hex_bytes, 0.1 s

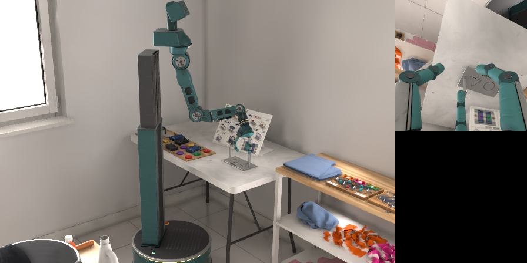R 286 1121 2970, 0 100 0, -47 0 88, 71, tips 0 -46 153, 37 21 153, -37 21 153. Base. Camera 1288, 0 32 95, 100 0 0

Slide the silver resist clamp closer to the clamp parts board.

7998308197F380471C9648008128007F07F78008107F7800800800800
